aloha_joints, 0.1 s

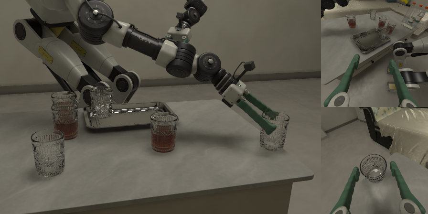R joints 79 11 -52 50 1 -25 -134, 883 -160 82, 81 14 -57, 17 -99 0, 100. L joints 79 62 -87 124 -23 1 -144, 369 116 169, 0 -83 -56, -100 0 0, 96. Torso joints 233. Camera 1083 -1177 468, -47 82 -34, 86 50 2
[1.386, 1.079, -1.524, 2.156, -0.408, 0.024, -2.508, 0.77, 1.373, 0.192, -0.908, 0.869, 0.017, -0.443, -2.332, 0.81, 0.233]

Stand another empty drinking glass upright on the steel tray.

[1.385, 1.079, -1.524, 2.156, -0.407, 0.025, -2.509, 0.77, 1.406, 0.141, -0.916, 0.736, 0.023, -0.372, -2.332, 0.81, 0.233]
